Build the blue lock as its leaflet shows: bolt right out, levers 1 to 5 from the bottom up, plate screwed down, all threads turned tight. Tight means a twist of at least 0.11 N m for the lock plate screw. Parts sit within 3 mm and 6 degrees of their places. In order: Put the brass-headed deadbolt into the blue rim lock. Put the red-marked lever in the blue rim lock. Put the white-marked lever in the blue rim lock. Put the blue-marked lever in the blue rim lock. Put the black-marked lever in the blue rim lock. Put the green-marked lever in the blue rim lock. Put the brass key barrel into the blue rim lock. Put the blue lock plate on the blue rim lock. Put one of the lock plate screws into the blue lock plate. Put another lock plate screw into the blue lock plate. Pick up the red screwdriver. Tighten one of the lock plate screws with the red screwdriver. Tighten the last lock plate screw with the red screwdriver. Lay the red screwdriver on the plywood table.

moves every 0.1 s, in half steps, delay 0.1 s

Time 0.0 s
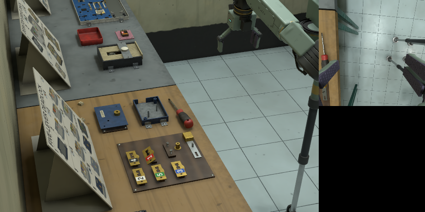C533 R567720667496599514595500533120e614689585

hold
B505502500
B517506500
B532512500
B541516500
B541516500
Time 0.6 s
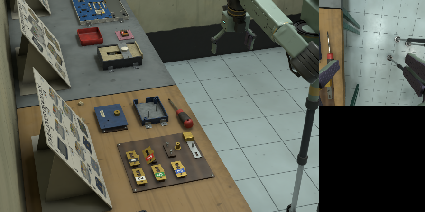C533 R559719662495599513595500533120e608689582

B531512500
B516506500
hold
hold
hold
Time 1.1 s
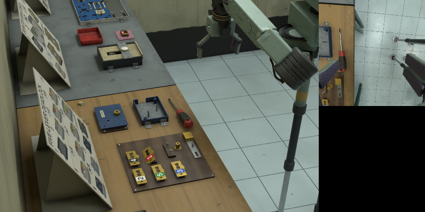C533 R549720656496599514595499533120e595689574

hold
hold
hold
R494506490500488500460
R486514478498476500460
R480520464498464500460
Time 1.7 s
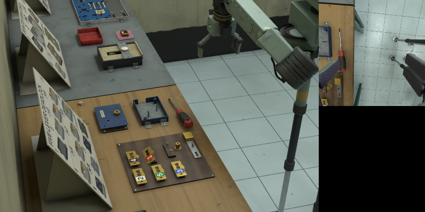C533 R549720655495599514593500535120e597689574

R476522458498456502460
R470524452498448502460
R466526444496442504460
R464526442498440504468e526512492
R464524440500438506500e520520490
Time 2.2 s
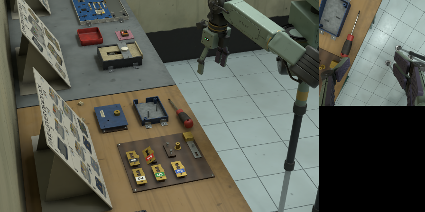C533 R541727642489599507566502575078e608688573

R461520438500440508500
R461516436500440508500e524506494
R459520432500440510500e512526488
R457530432502444510500
R459540436502450510500
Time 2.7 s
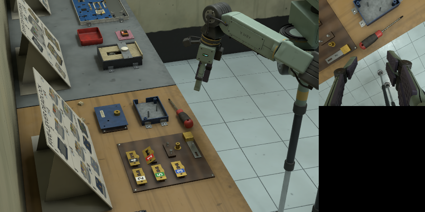C533 R532732627481598501522503597060e612692571

R464544442502456512500
R468546448500462512500
R470550450500466510500
R474546458502472510500
R480538466502478508500
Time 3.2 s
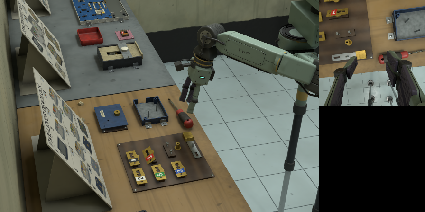C533 R522744611473596494482502598060e615695569

R488520482
hold
R500500500
hold
hold
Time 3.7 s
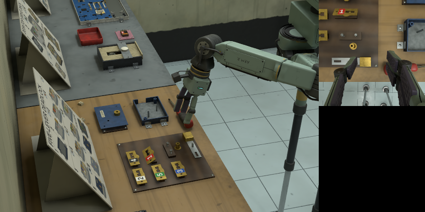C533 R519749607471595492473500596060e616698569

hold
R508522494500500502488
R516542488
R520552484
R518548486
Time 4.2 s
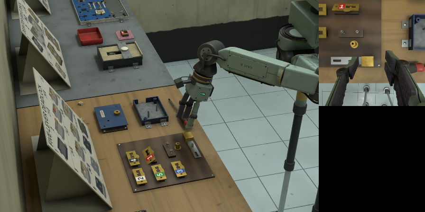C533 R521754605470595492473500596050e619700568

R512540492
R506534496
R502528498
R502526500
R500516502
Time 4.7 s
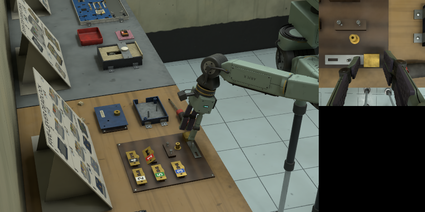C533 R523764603470595492473500596048e622705567

R500506500
hold
R500500500500500500476
hold
hold
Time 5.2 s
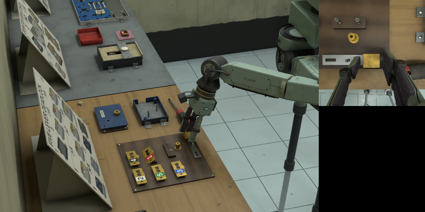C533 R523766603470595492473500596045e622706566

hold
hold
hold
hold
hold
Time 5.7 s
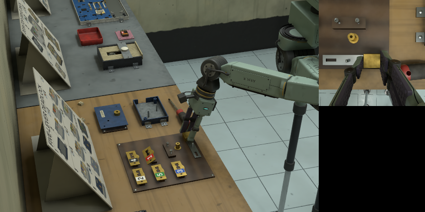C533 R523766603470595492473500596034e622706566

R500496500
R500478500
R498458502
R484446522
R466446548
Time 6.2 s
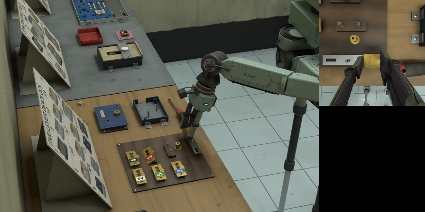C533 R523760604470595492473500596033e622704567

R451460570
R441472582
R437482589
R439490586
R439496586e394492535
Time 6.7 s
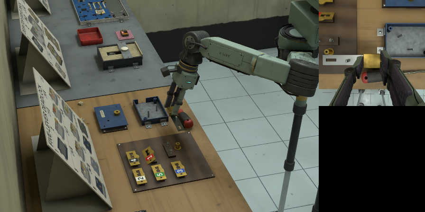C533 R509752624470595492473500596033e600695571

R437498591e386520535
R439502588e390524541
R439506586e400510551
R441510584
R445514580500500500500
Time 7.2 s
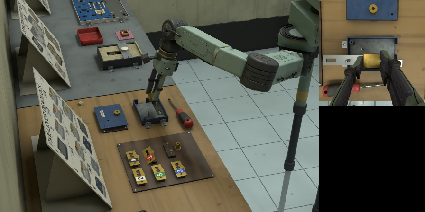C533 R492752647470595492473500596033e571697582

R458520558
R474524538500500502500
R488518518
hold
hold
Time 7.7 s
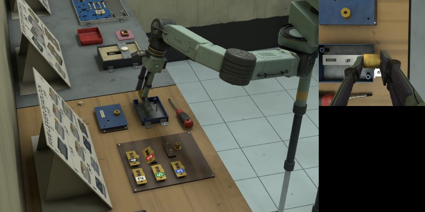C533 R484757659470595492472500596033e557698592

hold
hold
R494502504
R490508508
R494512506
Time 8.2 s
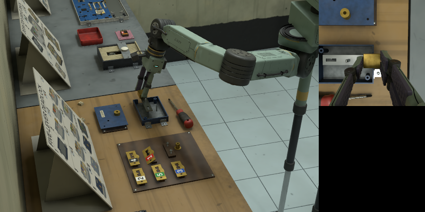C533 R483758659470595492473500596033e557698592

R498514502
R500516500
R500520500502500500500
R500524500
R500526500
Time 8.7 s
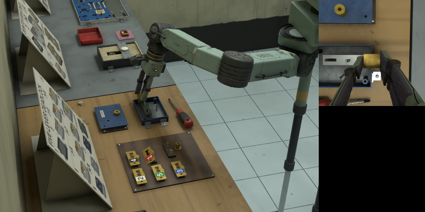C533 R483762660470595492472499596033e556700593

R500516500
R500508500500500500510
R498502500500500500508
hold
R500500500
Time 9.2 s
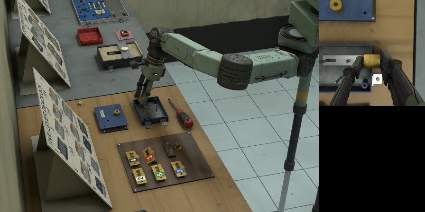C533 R483766660470595492472499596040e555702593

hold
hold
hold
R500478500
R500458498500498502508
R502454486506486502500
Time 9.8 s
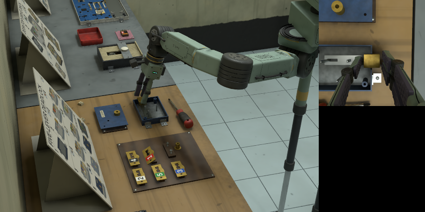C533 R483763660470595492472499596042e555701593

R504462470512472504500
R506472440518460506500
R507478414518454506500
R509484396516452506500
R509488392516450506500
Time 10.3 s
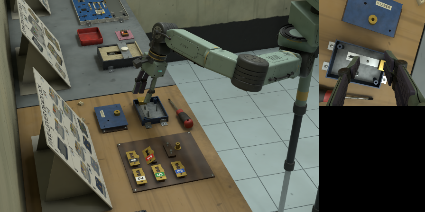C533 R484754645467594494444486582050e565699585

R509494390514450504500
R509496390512450504500
R509498392510452504500e554510472
R511500388508450502500e548512476
R511504388510450500500e540510482
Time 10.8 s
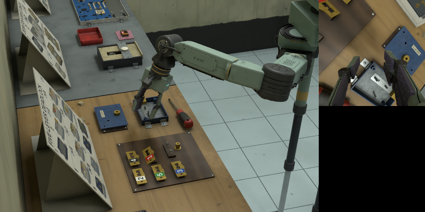C533 R487753616467594491415474547050e582701575

R511506390512450498500
R511508392512452494500
R511510394512452490500
R509516408512454488500
R507518432512460488500
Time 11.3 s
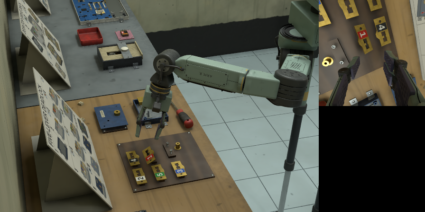C533 R490755588476596489403476502050e591703571

R506520454510468490500
R504520478508478492500
R500512494504488496500
R500504498
hold
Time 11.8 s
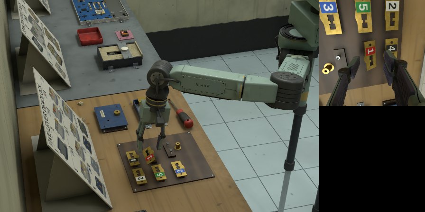C533 R491759579485599492403484479050e589705571

hold
R500506502504496492493
R500514502510492482500
R500520504512492480500
R502522502510494484500
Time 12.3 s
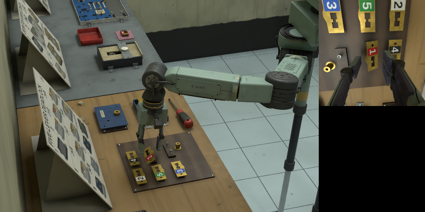C533 R491761579494600496403493475043e586706572

R502526500506496490500
R500528500
R500522502
R502512502
R504504500
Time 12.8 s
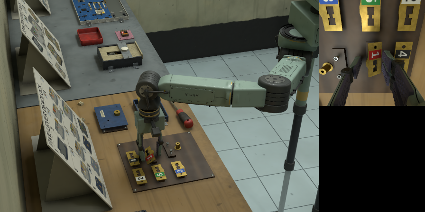C533 R491767580500600500404500473043e581709573

R506500500
R508498502
R508494502
R506490502
R504490502
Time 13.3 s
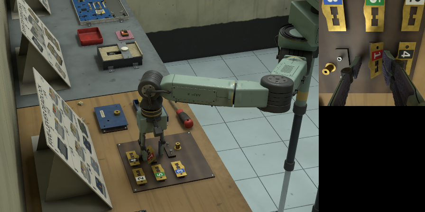C533 R493766580500600500404500473043e583709572

R500494500
R496498498
hold
R498502500
hold
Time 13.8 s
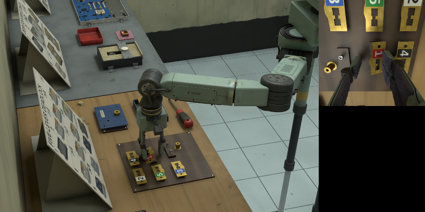C533 R493765580500600500404500473043e583708573

hold
R490482496500500504500
R480468492498500508500
R472470488494500516500
R468486486492500522500
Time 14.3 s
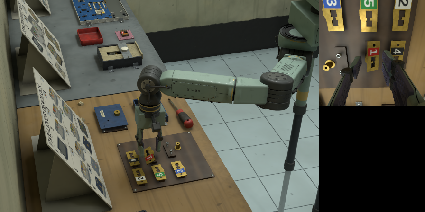C533 R489761578494600498404493473043e583707573

R472502488494500520500
R482512494498500514500
R494514498
R502512500500500502500
R504508502
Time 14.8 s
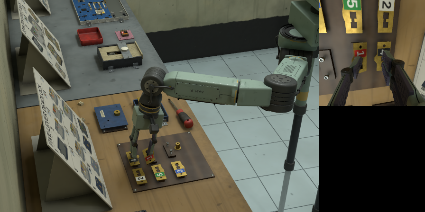C533 R485763577483599496405483473043e585708572

R504506502
R506504500
R508502500
R508502502
R508502502
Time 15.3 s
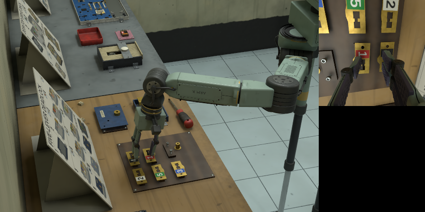C533 R487763577483598495405483473042e586709571

R504496502
R502492502
R508492506502502492500
R516496510504504482500
R518500512506506476500
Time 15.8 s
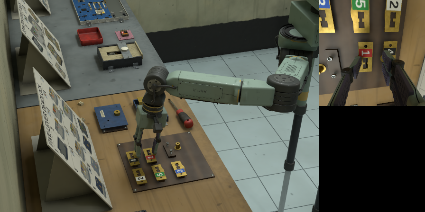C533 R489762578487599496404487474043e587708571

R518500510506506478500
R512500506504504486500
hold
hold
hold
R498512498500500500497
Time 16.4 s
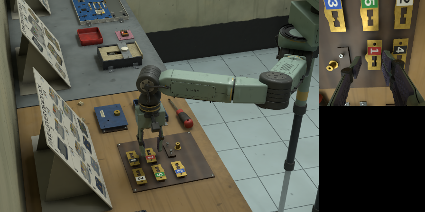C533 R492762580500600500403500477043e582707573

R496524496500500500486
R496520496
hold
hold
hold
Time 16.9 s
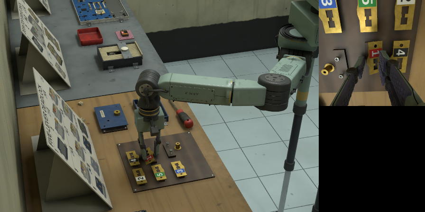C533 R491765579500600500403500477029e581708573

R500488500
R500474502498500502500
R498464512494500512500
R496462526488500522500
R494466550486498530500e542484488
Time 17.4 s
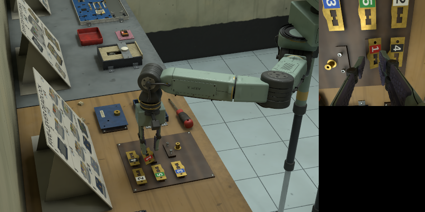C533 R491760581494600497403494477029e583706573

R493474572488498532500
R493482588490500530500
R491484598494500524500
R493490606500498516500
R493496606504498510500
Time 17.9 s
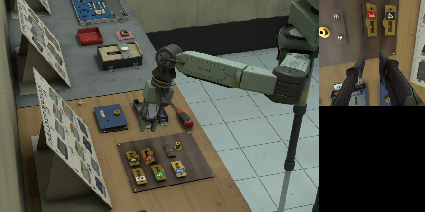C533 R489754602470595487408468478029e590701572

R493500606508500502500
R493502606510500494500
R495506602510498482500
R497512602510498474500
R497516588510500470500
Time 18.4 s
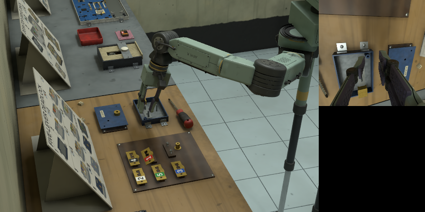C533 R487755630475597494407475474029e577699578

R499520572510500468500
R500522548508498472500
R500520526504498478500
R500512508502500488500
R500504502
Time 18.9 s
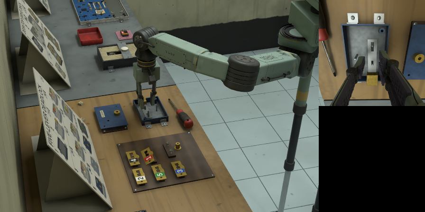C533 R487760644499600500404499472029e560701589

hold
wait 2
R500498498500502500540
R500492496498508506540
R500482490496518512540
R500478476494528518540
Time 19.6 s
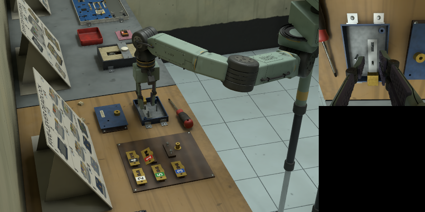C533 R487760643498600500403498475033e560701589

R500478460492536522540
R500484440488544526538e560502458
R501486426484548526500e570510451
R503490414480552520500
R503492408476552514500
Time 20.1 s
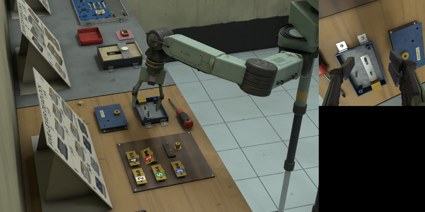C533 R487755631477597495403477511075e573701579

R503496402474554506500
R505498402474556500500
R505500402476556492500
R505502404480554486500
R505506406484554480500
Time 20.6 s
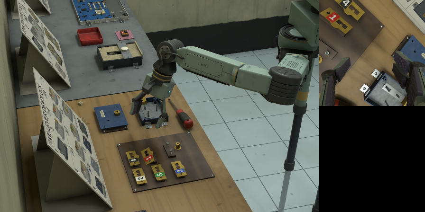C533 R488753606468594488422481560086e588702572

R507508410490554474500
R507510420496552470500
R505512432502546470500
R504516450504538474500
R504518466506530478500
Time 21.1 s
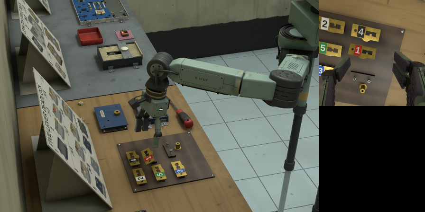C533 R490755583486599494457500590086e587705572

R502518482506524484500
R502514490504518488500
R502508496502510492500
R500504500
hold
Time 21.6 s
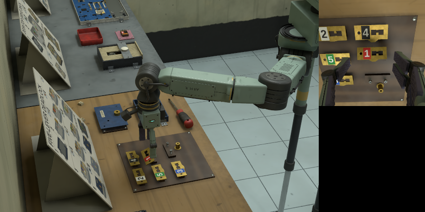C533 R491759578500600500476500597086e581707574

hold
R498514500500496500491
R498528498500492500500
R498530500
R498522500
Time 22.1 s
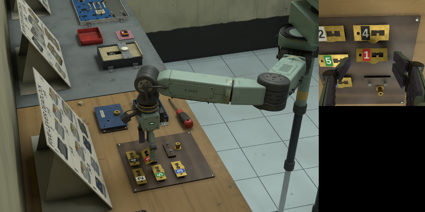C533 R490762578500600500474500596082e580709574

R500514500
R500508500
R500504500
hold
R500500500500498500491
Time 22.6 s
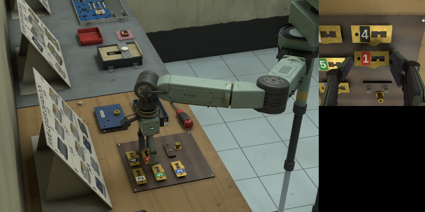C533 R490766578500600500473500596077e580710573

hold
R500500500500500500500
hold
R502500500498500506500
R506498502496500514496
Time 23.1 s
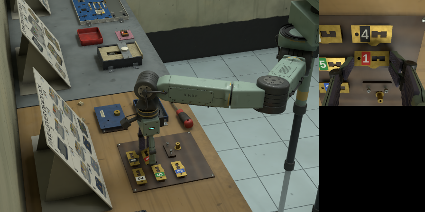C533 R490766578500600500472500596071e580710573

R512496504494500522500
R514498504492500528500
R514500504492500530500
R514500504494500528500
R510502504496502520500e546516488
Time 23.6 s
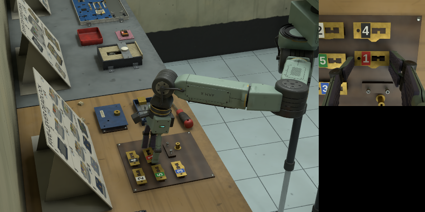C533 R493766579479598493472501596070e594711568

R506502502496502514500e532516492
R502502502498500508510
R502500500500500502507
R502500500500500500500
R500500500
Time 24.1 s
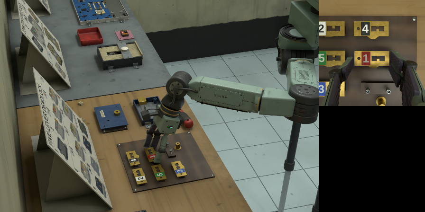C533 R495766579468594491473500596074e602714566

R500494500500500498500
R500484500502500494500
R498480500504500486500
R496484500506500478500
R492488502508500472500
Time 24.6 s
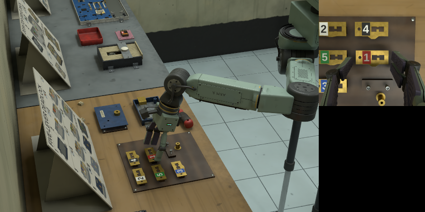C533 R495763579473596492472500596077e600712567

R492490502508500470500
R494492502508500472500
R494492500506500478500
R496494500504476484470
R500498500502434492500
